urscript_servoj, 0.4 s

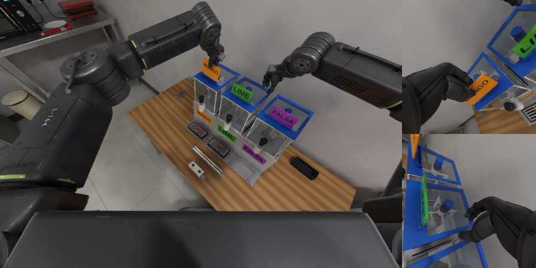R joints 90 60 -86 106 63 -69 51, 570 -264 408, -2 1 -100, 100 -2 -2, 31, tips 12 17 105, 19 61 105, 5 61 106, -8 34 55, -18 33 50. L joints 92 7 -83 64 62 -66 15, 662 -44 446, 20 22 -95, -75 66 0, 0, tips 12 -34 104, 20 -45 105, 5 -46 105, -9 -35 47, -18 -35 43. Torso joints 835. Base. Head 0 57. Camera 125 -2 766, 54 0 -84, 0 -100 0
servoj([1.5641, 1.0482, -1.5022, 1.8474, 1.1079, -1.2114, 0.8984]) # right
rq_move(156) # right
set_thumb([0.012, 0.017, 0.105]) # right
set_index([0.019, 0.061, 0.105]) # right
set_middle([0.005, 0.061, 0.106]) # right
set_ring([-0.008, 0.034, 0.055]) # right
set_little([-0.018, 0.033, 0.050]) # right
servoj([1.6022, 0.1217, -1.4462, 1.1234, 1.0889, -1.1452, 0.2548]) # left
rq_move(255) # left
set_thumb([0.012, -0.034, 0.104]) # left
set_index([0.020, -0.045, 0.105]) # left
set_middle([0.005, -0.046, 0.105]) # left
set_ring([-0.009, -0.035, 0.047]) # left
set_little([-0.018, -0.035, 0.043]) # left
set_torso([0.835])
set_base([0.000, 0.000, 0.0000])
set_head([0.0017, 0.9989])

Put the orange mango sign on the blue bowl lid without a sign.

servoj([1.5649, 1.0485, -1.5018, 1.8490, 1.1085, -1.2123, 0.8994]) # right
rq_move(157) # right
servoj([1.5784, 0.0630, -1.4443, 0.9601, 1.0763, -1.0732, 0.1561]) # left
set_thumb([0.015, -0.053, 0.096]) # left
set_index([0.018, -0.038, 0.101]) # left
set_middle([0.004, -0.036, 0.100]) # left
set_base([0.000, 0.000, -0.0001])
